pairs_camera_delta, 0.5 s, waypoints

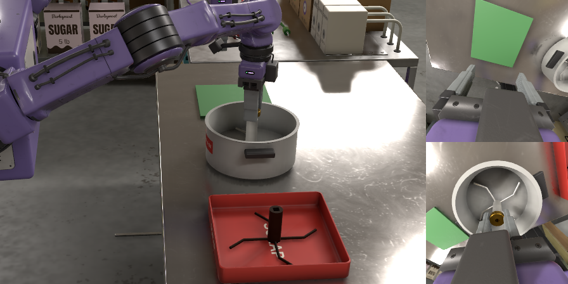R 84 -65 1404, -2 88 48, -26 46 -85, 30. L 10 -253 1625, -2 88 48, 17 47 -86, 94. Base. Camera 1616, 2 -88 -48

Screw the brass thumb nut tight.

R: position x=+0 y=+0 z=+0 rotation rx=-1.2 ry=+51.6 rz=+27.9 grip=-29 | L: position x=+0 y=+0 z=+0 | base forward=+0 left=+0 turn_left=+0.0
